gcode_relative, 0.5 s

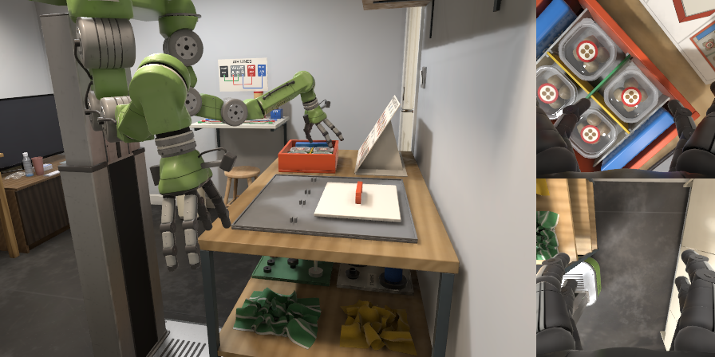R 417 -487 139, 18 0 -98, 3 -100 0, 126, tips 18 -74 147, 18 74 147, -18 74 147, -18 -74 147. L 497 547 111, 25 28 -93, 73 -68 -1, 126, tips 19 98 131, 18 -104 128, -18 -54 146, -18 66 148. Base. Camera 675 -1028 412, -24 93 -28, 97 24 -3

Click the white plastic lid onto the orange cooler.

T1 G91 G1 X0.0 Y0.4 Z0.2
T2 G91 G1 X18.3 Y-46.3 Z4.7 A-0.5 B0.6 C-3.8 S126.1
T2 M100 (thumb) 0.0 -21.4 14.6
T2 M100 (index) 0.0 14.2 9.2
T2 M100 (middle) 0.0 -17.9 -0.1
T2 M100 (ring) 0.0 4.4 -1.0
